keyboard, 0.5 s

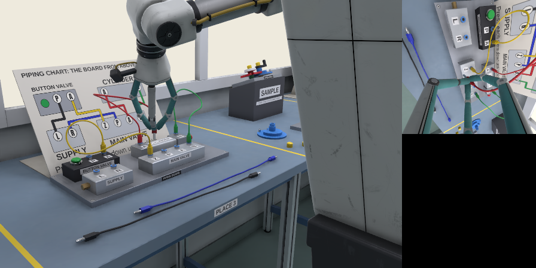R -113 244 865, -5 91 42, -5 -42 91, 1, tips 0 -3 195, 8 2 197, -9 2 197. Base. Camera 1187, 0 29 96, 100 -1 0

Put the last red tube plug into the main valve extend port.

> d34 f16 w74 i17 q2 z13
